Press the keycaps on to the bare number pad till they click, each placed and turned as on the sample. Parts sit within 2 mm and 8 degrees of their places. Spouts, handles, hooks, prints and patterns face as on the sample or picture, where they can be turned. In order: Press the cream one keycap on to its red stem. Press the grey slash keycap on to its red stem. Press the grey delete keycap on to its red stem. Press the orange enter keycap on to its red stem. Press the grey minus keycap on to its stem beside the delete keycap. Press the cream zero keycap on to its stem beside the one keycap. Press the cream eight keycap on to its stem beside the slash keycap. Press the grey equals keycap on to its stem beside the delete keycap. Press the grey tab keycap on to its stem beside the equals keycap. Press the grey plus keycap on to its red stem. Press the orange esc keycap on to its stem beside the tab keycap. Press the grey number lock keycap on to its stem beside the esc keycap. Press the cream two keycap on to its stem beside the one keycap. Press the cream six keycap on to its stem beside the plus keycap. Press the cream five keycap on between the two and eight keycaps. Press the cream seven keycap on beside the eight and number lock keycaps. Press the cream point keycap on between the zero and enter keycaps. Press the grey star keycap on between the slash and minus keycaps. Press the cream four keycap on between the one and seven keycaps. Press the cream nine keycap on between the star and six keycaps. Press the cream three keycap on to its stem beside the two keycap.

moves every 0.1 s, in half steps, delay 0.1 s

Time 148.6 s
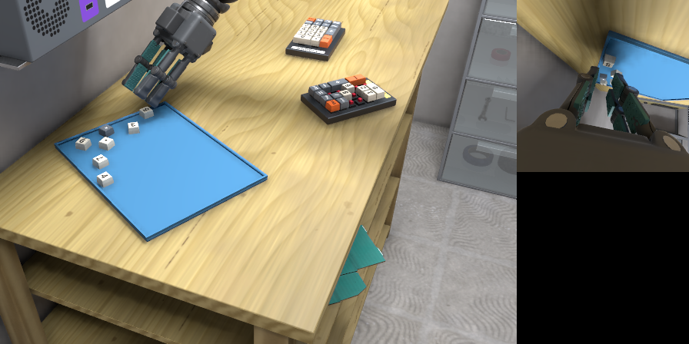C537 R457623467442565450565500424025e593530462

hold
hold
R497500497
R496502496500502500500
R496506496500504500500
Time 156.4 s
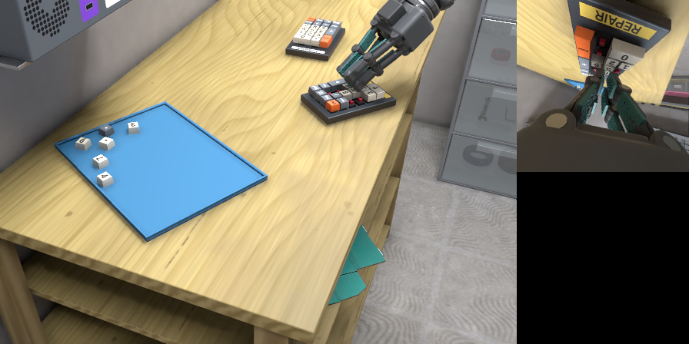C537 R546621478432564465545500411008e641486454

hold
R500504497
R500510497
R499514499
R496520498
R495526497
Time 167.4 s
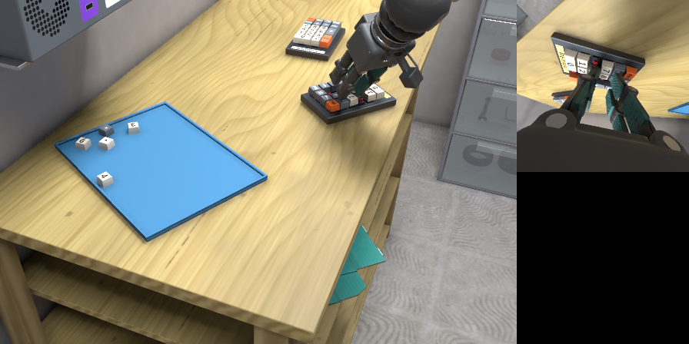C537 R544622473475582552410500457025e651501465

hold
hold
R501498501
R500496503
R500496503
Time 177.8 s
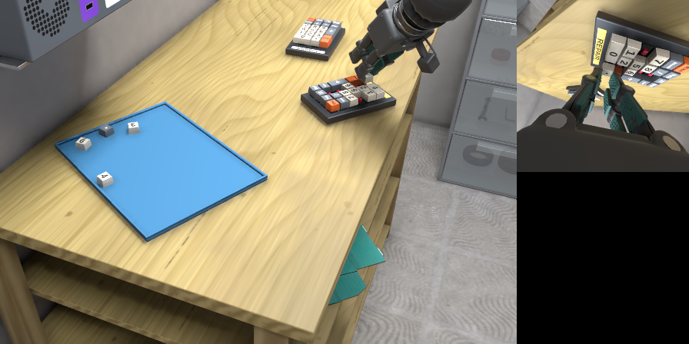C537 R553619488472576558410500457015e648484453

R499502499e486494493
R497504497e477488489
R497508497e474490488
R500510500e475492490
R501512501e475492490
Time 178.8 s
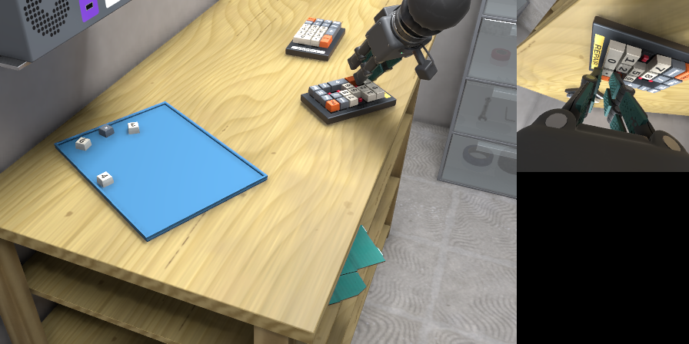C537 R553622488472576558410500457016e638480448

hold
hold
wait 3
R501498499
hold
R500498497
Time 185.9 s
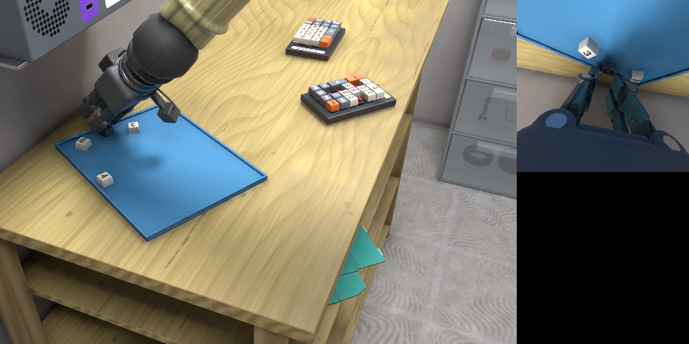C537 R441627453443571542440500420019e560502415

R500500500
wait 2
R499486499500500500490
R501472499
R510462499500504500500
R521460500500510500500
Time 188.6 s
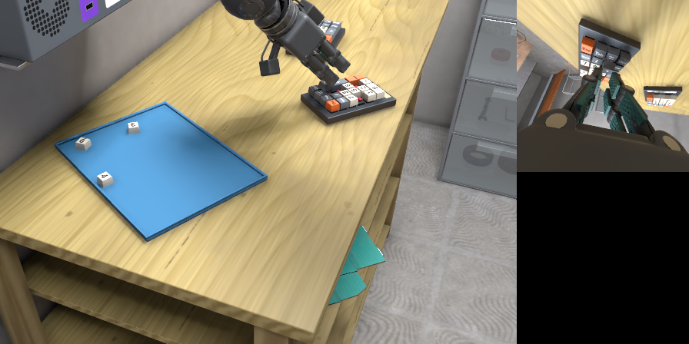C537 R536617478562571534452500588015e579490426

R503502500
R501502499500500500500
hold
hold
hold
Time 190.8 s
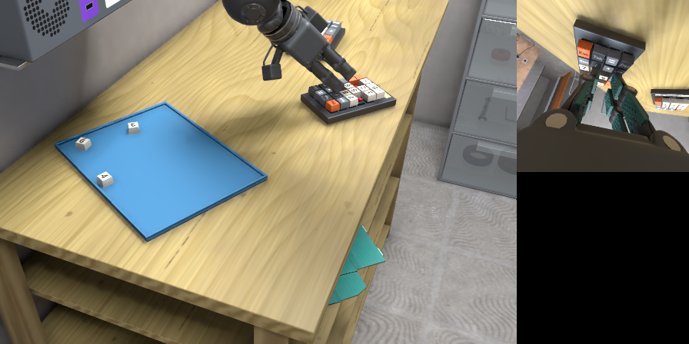C537 R538621478563571531456500590021e578492427

R503498500500500500479
hold
hold
R499500499
hold
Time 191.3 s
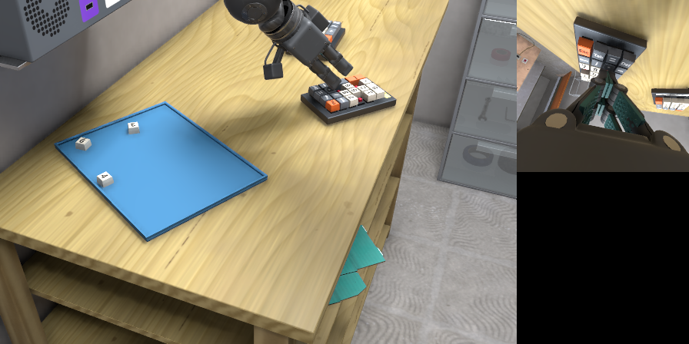C537 R538621478563571531456500590000e579492428

R499504499
R501510499
R503514500e492506497
R504518502
R504524502
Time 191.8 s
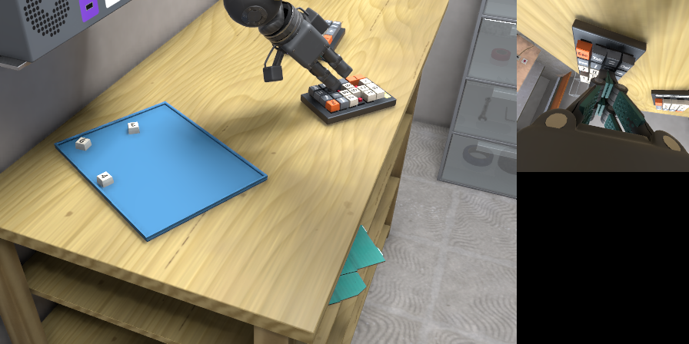C537 R538622478563571531456500590000e578493427

R508528503
hold
hold
R504512502
R500498500
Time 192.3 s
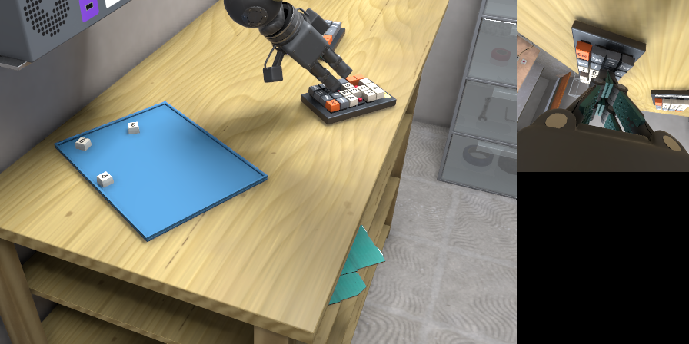C537 R538622478563571532456499590000e577493427

R499490499
R496482496500496500519
R481478485500486503500
R461480471498476504500
R433488455497460505500e487478461
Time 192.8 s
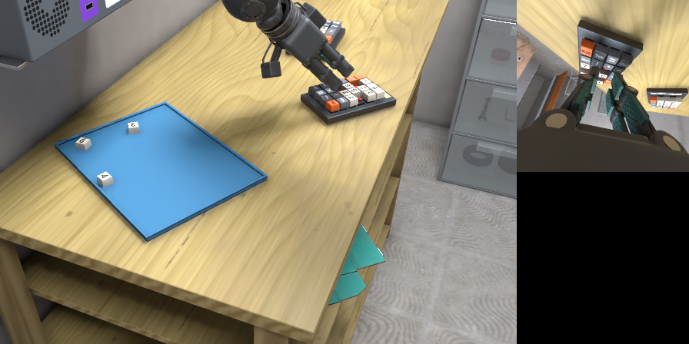C537 R535618477560572535450500586025e579490426

R411496442495446507500e480480453
R398496433494438508500e483482456
R395498430493434507500e487484464
R392498430491434505500e489488472
R390500429488434505500e490494480
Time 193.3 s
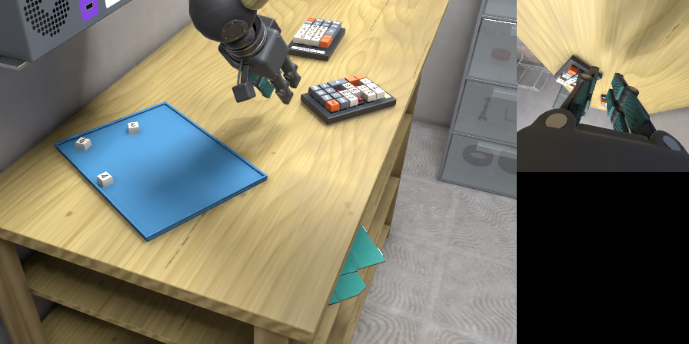C537 R510617460532577555413500549025e574485415

R387500429488434505500
R388500428488434505500
R388502428489434502500
R387504429490432501500
R385508428489432499500e484528512
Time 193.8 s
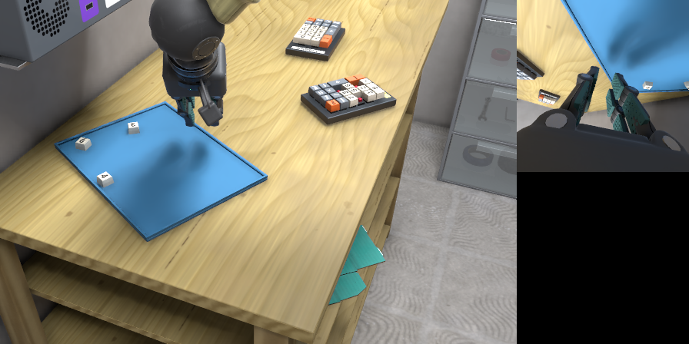C537 R480618441496583555400501491025e571486412

R387510429489434499500e481536517
R392516432490438498500e476546524
R402518440492444497500e473552527
R425518457493458498500e478546520
R452514476494474500500
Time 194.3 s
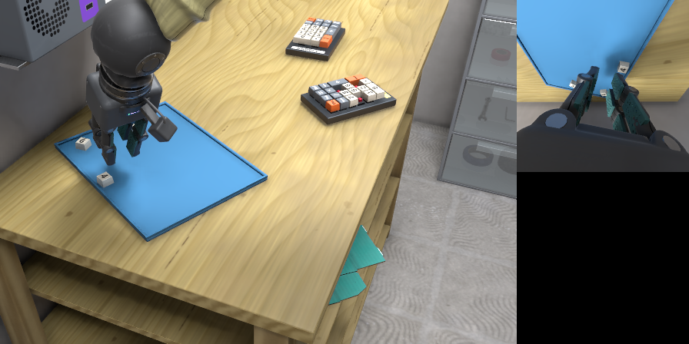C537 R452622423472588538420501440025e564497416

R476508491497488500500
R491504502499496501500
hold
hold
hold
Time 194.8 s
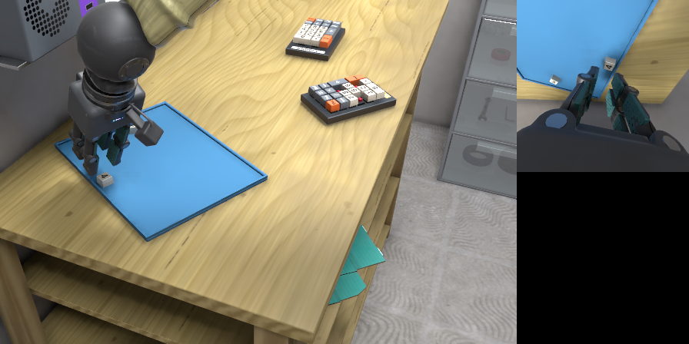C537 R447624422469589534426500433025e562502419

R499506499500498500500
R497514500
R497518500500498500500
R499516499
R500510497
hold
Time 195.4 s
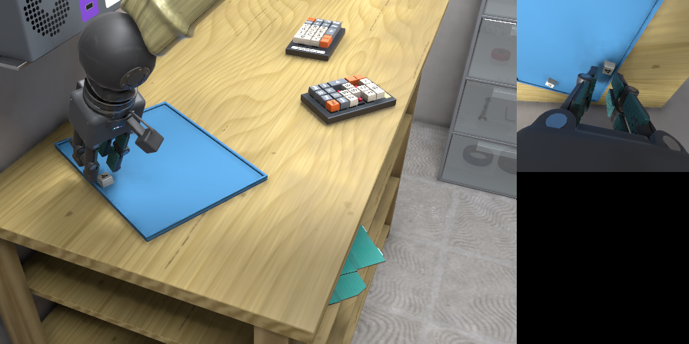C537 R447627422469589534427500432025e561504419

R500500500
R500500500500500500485
hold
hold
hold
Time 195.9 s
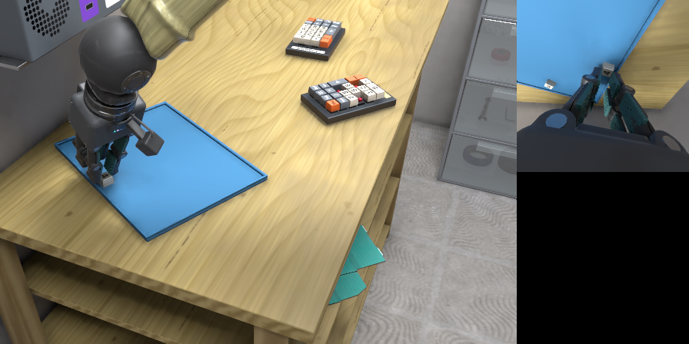C537 R447628422469589534427500432016e561505419

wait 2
R500486500500500500490
R503472500
R511462501500506500500
R524462503500514500500
R556470509500534500500e521454479
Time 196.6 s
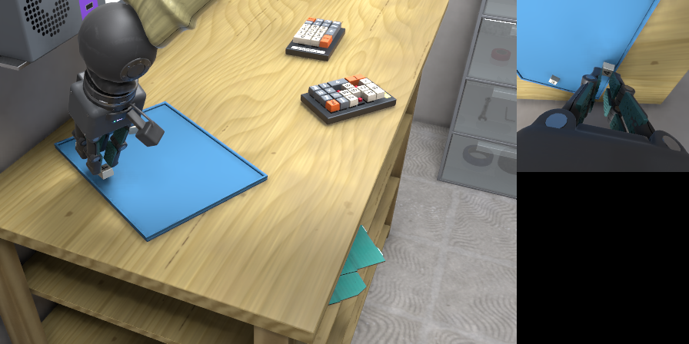C537 R447623422469589534426500433016e563502419

R591478516500554500500
R621488522501572499500
R634496528500584497500e523452472
R637502531499590496500e521462479
R631500531499590496500e522472491
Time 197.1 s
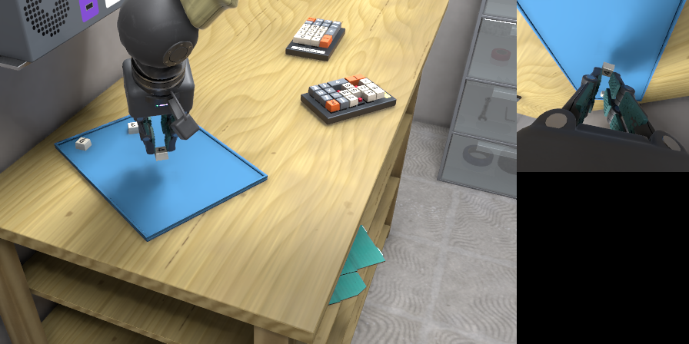C537 R472618427489589545402499479015e570488413

R627500532500592497500e522478504
R621500534500592497500e525484513
R615502537499590499500e527490521
R608502538499590499500e531494529
R604500539499590499500e535496536
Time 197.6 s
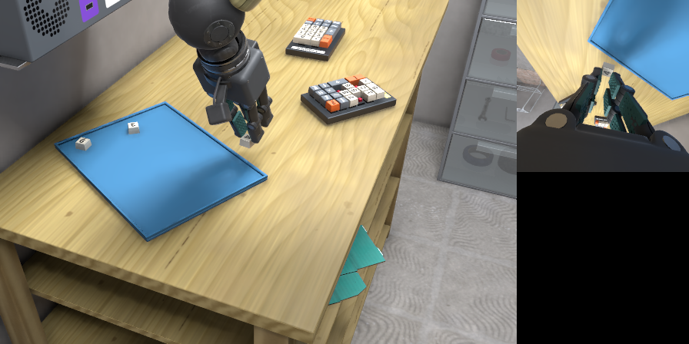C537 R505618435526589538418499558015e577482414

R597500540499590499500e537500542
R589502544499590499500e540502548
R581500546499590499500e545506551
R575502549499590499500e549508553
R569500551499590499500e552508553
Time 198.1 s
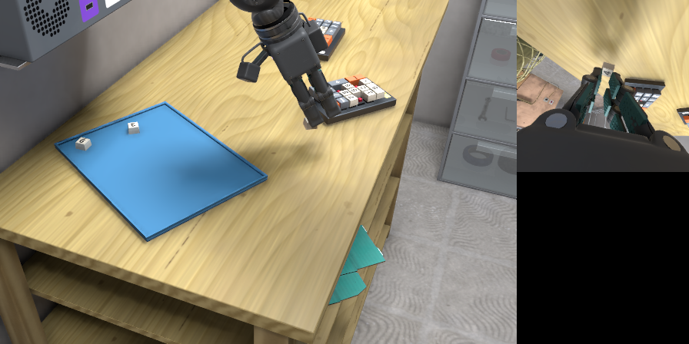C537 R530618446545589506488500599015e589481426

R562498555499588499500e555508553
R553500557499588499500e558508550
R545502559500586500500e559512549
R537502560501582499500e578520564
R529502551501568499500e585526569
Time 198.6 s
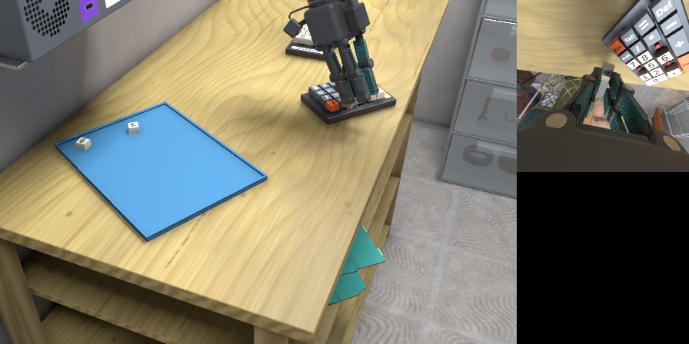C537 R546618461535589470565501576015e604484439

R520502541500550500500e574528557
R509504522500528500500e549522537
R502502506500512500500e530516524
R500500497e517512517
R500502497e516514515
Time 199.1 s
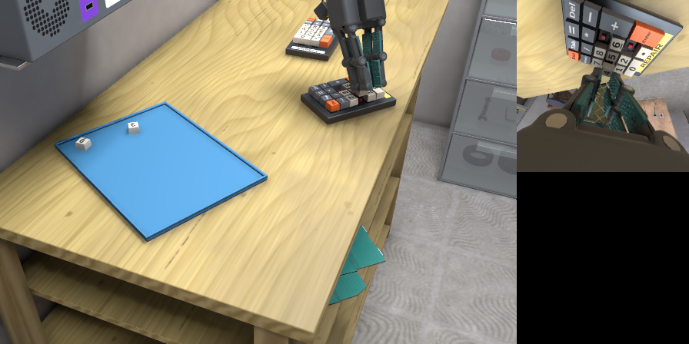C537 R550619471521589458590500544015e621490452

Re516514515
R500502500e516512515
Re511508509
hold
hold
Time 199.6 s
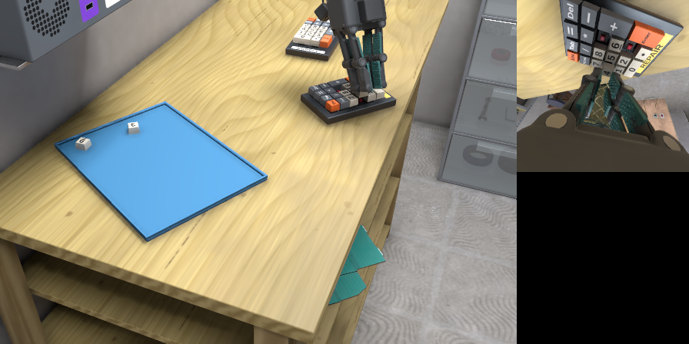C537 R551620471520589459590500544015e625493456

hold
R501502499e507506507
R500504497e513512515
R500506497e515516516
R501508499e515518516
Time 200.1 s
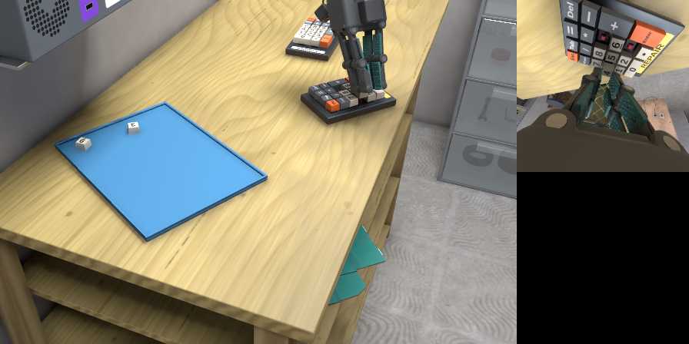C537 R551620470521589459590500545015e626494457

R501508499e515520516
R499504499e515518516
R499502499e516518515
R500502500500500500510e515516514
R501500499500500500506e509510508
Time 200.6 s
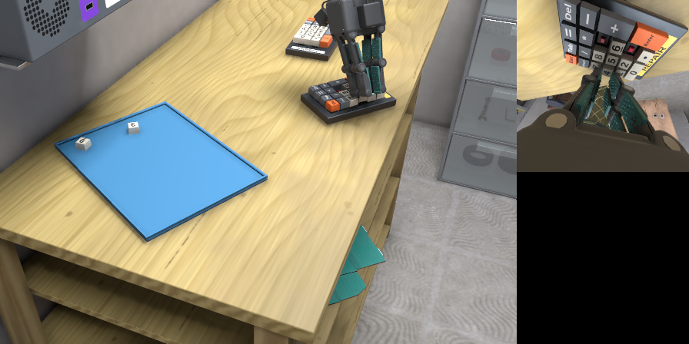C537 R551622470521589459590500545015e630499461

hold
R500502497
hold
hold
R501500499e508508506
R503498497e516514512
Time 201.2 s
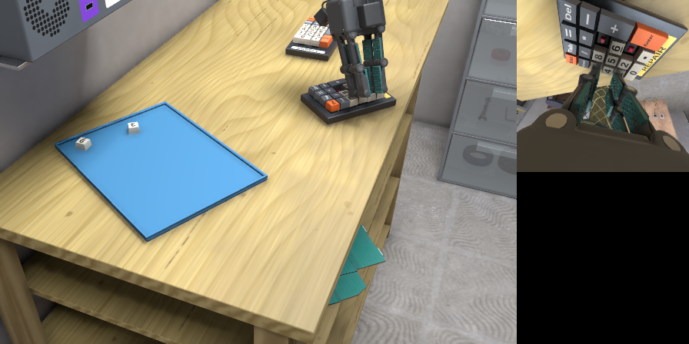C537 R551622471521589459589500545021e631500462

Re520516514
R502498496e516514512
Re509510508
hold
hold
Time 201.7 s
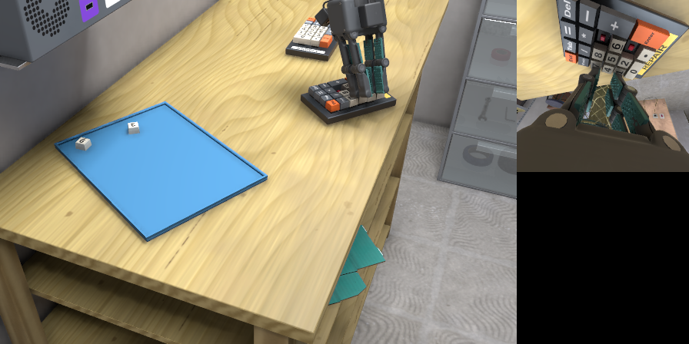C537 R551622470521589459589500545021e635503465

R499498499500500500479
hold
hold
hold
R501500499
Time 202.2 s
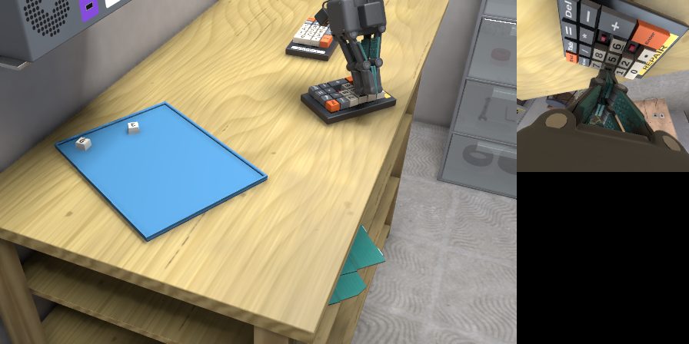C537 R551622470521589459589500545000e635503465

R501506499e507510507
R501512499e510522515
R500516497e512526516
R502526496e509528516
R503532495e503524513
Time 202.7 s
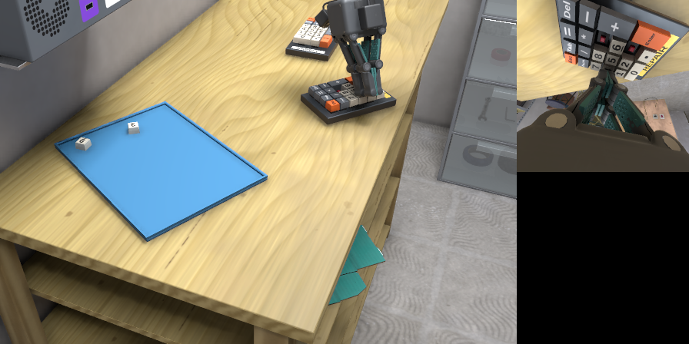C537 R551622470521589459589500545000e637506467

R503536495
R503538495
hold
hold
R503518497
R501502499
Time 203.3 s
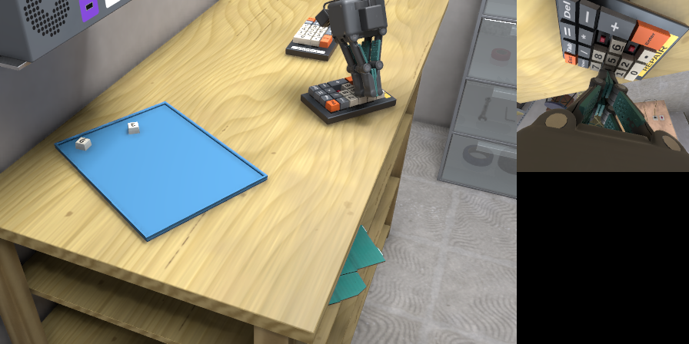C537 R551623470520590461590500544000e638507468

R500492500
R497486497497496500519
R489480491500482500500
R478480485499466499500
R460486479497444497500
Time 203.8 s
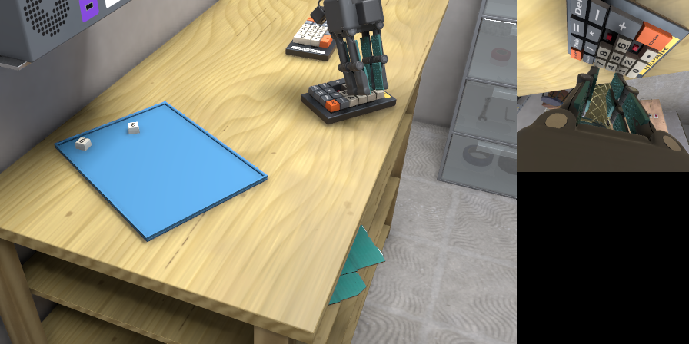C537 R550620469524588460585500553025e637507468

R445492474496426496500
R435496472496414493500e375496461
R429498472496410493500e374494451
R427498471499410493500
R424498474499410493500
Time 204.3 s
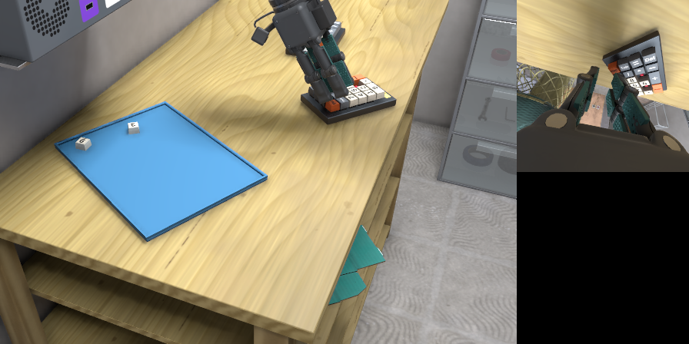C537 R533618463551585485528500596025e610506460

R419498475501410492500
R415498476502410493500
R412498476503408495500
R409496476506410495500
R408496477507410496500e447484443
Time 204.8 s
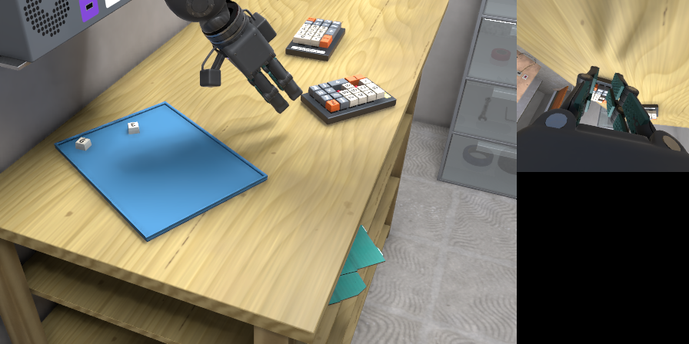C537 R511618457550581531447501585025e585506445

R404498479507408496500
R402496477509408498500
R399496477507408499500
R398498478508410501500
R399498480507410502500
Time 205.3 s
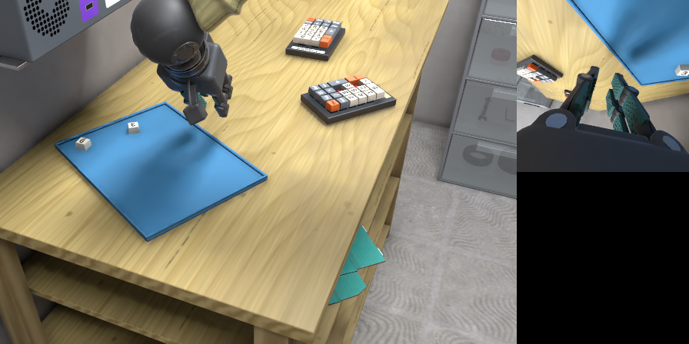C537 R484618451511576564401501516025e574503433

R396498479508408503500
R395498481507408505500
R395504481505408506500
R393508482505408509500
R396514485505414509500
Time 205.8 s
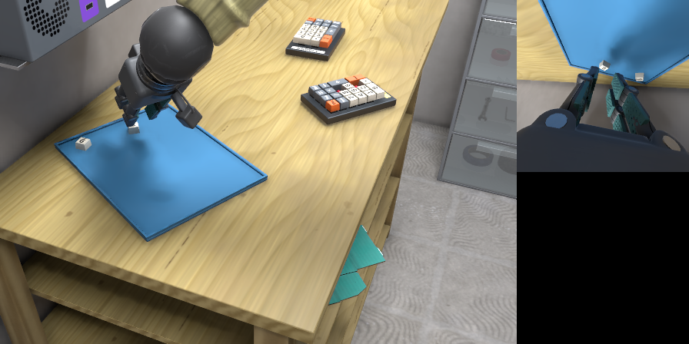C537 R455619445457571555422501437025e574503433

R407516489502422509500
R430514493501442507500
R455508500500464506500
R476502503498484504500e497516508
R490500504499494501500e501510507
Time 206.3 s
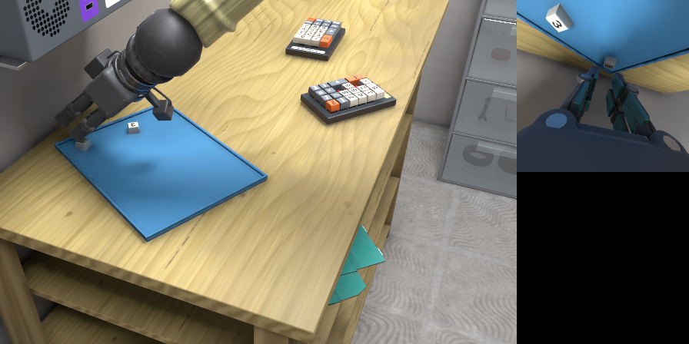C537 R435623442432568527464501407025e572512438

hold
hold
R500498500
hold
hold
R499504499500504500500
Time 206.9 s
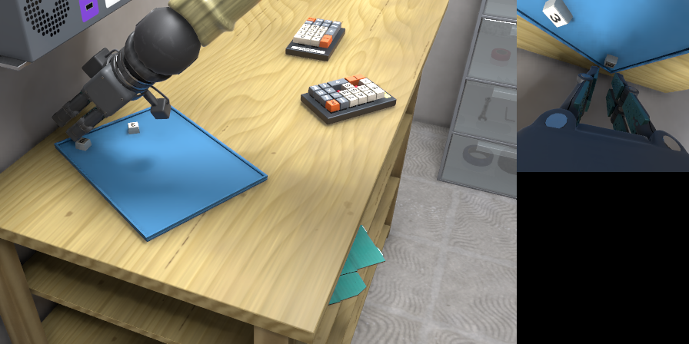C537 R435623443431568526466500406025e572513438

R497510497
R496516496500504500500
R499516499
R500510500
hold
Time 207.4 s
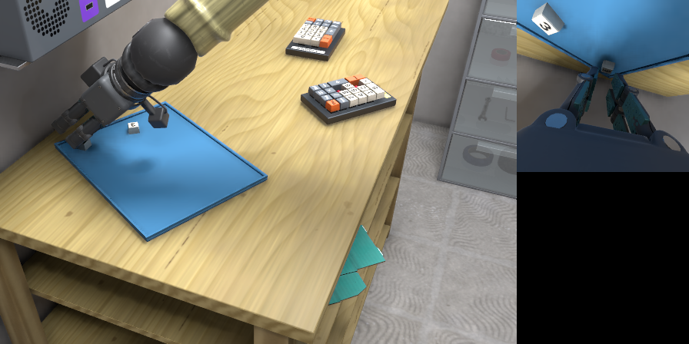C537 R434627443432568527463500407025e570515438

hold
R500500500500500500485
R500500500
hold
hold
hold
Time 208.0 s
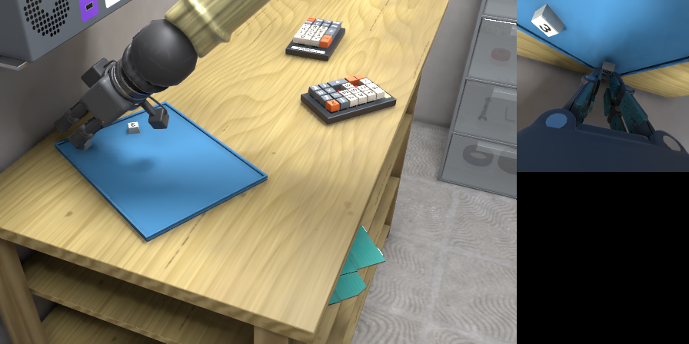C537 R434627443432568527463500407015e570515438

hold
R501486499500500500490
R501472499
R508462501500502500500
R520462504500504500500
R544470514500510500500
R573480529500516500500e559478539
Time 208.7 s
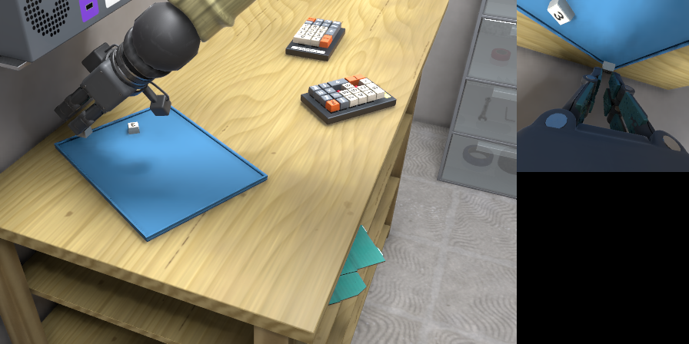C537 R436620443432568528462500408015e573510438

R597490537500518500500e573484553
R611498541500522500500e579486553
R615502540500524500500e579488547
R615500540499524499500e579490545
R616500541499524499500e580490542
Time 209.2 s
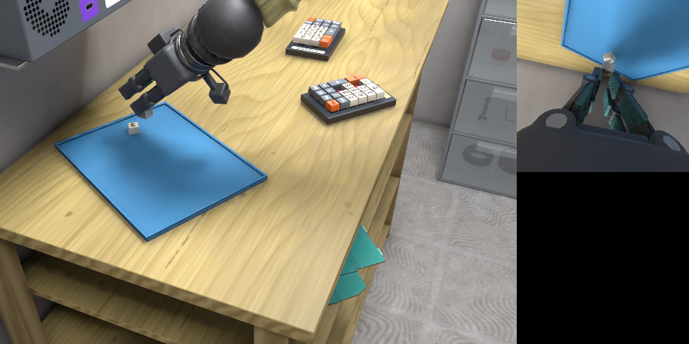C537 R459617452437567538448500415015e592506450

R619502544501526499500e580494539
R618502543501526499500e583498536
R616500541500524497500e584500535
R618500543499524499500
R618500543500526500500
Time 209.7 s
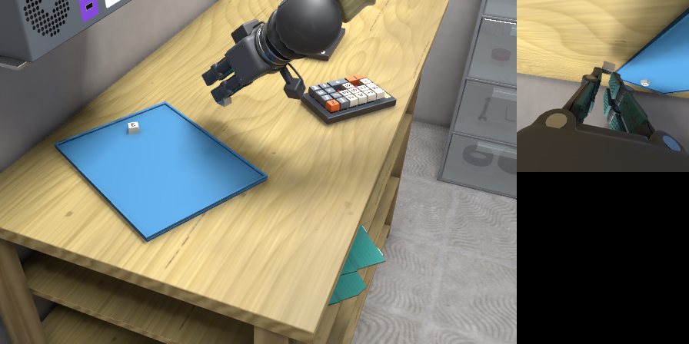C537 R493617464448568552429500430015e615505461

R618502543501526499500
R616502541501526499500e589512525
R616500541501524499500e593518524
R611502541501524499500e589516520
R591502534500520497500e572510511
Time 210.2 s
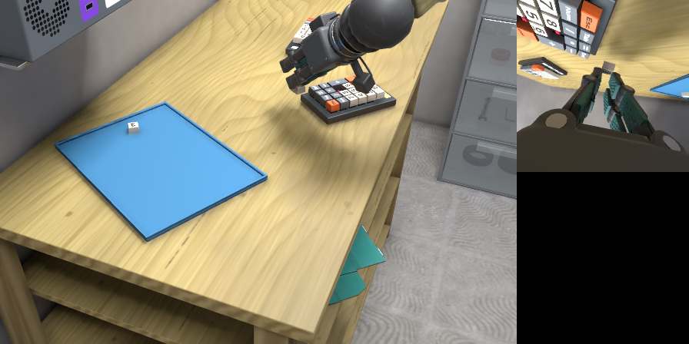C537 R525617475460567562415499447015e641508469

R567504524500516497500
R538504512501510499500
R517504507
R504504502
hold
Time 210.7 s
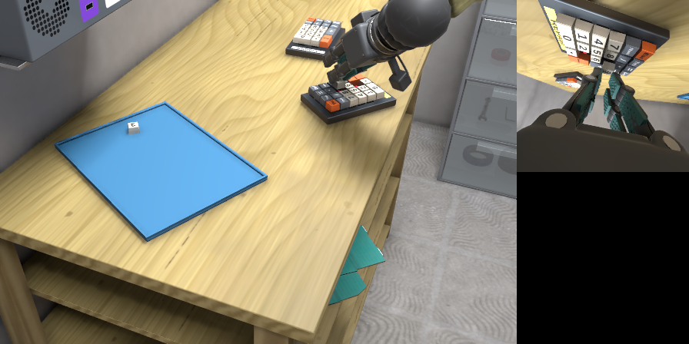C537 R540618481468567567410500457015e653510471

R500500500
hold
hold
hold
R499500499500502500500
R500504500
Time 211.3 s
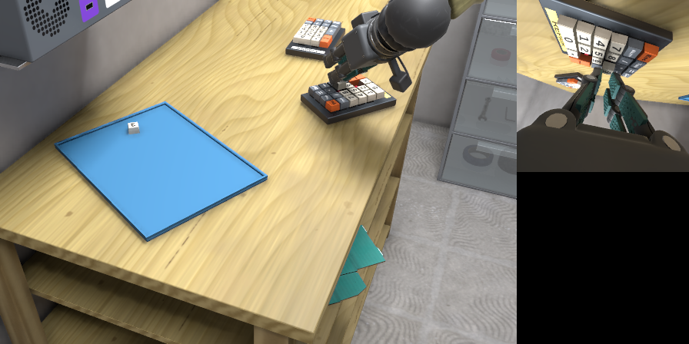C537 R540619481468567567410500457015e653510471

R500508500
R501508499
R501508499
R501506499
hold
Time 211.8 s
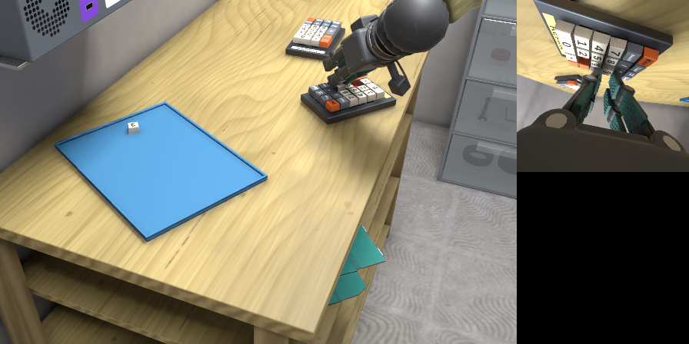C537 R540621481469567567409500457015e652511471

R499500499500500500510
R499500499500500500506
hold
hold
hold
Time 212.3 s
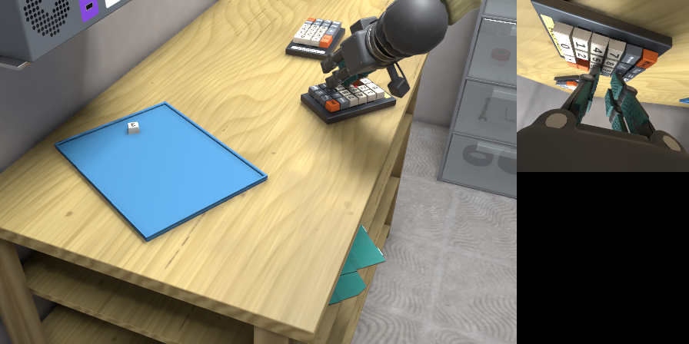C537 R540621481469567567410500457021e651511471

hold
R500498500
R501496501
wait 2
R500498500500500500479
hold
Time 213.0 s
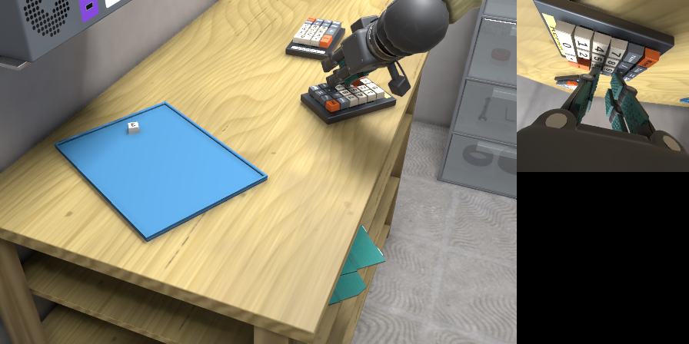C537 R540621481469568567409500457021e652511471

hold
hold
hold
R500504497
R499510499
R499514501
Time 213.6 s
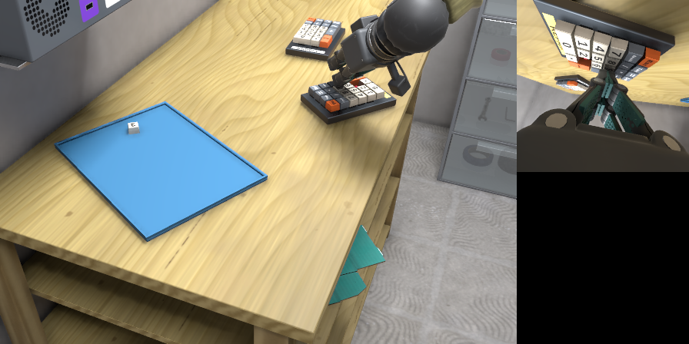C537 R541621481469568567409500457000e652511471

R498520504e497518508
R497526505
R497528505
R497530508
hold
